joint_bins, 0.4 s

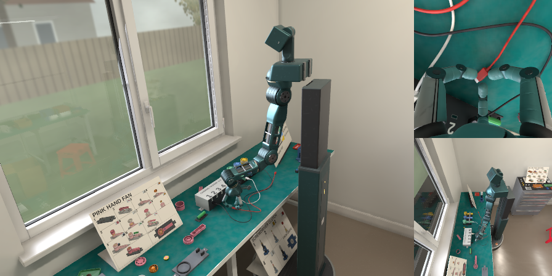R joints -58 7 79 -25 -114 -44, 267 229 777, 0 6 -100, -13 99 6, 24, tips 0 -21 137, 17 10 136, -17 10 137. Torso joints 764. Base. Camera -493 1473 1803, 55 -75 -37, -83 -55 -10

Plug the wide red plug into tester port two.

128 101 179 148 129 166 40 128 128 128 128 128 128 128 128 128 128 128 128 128
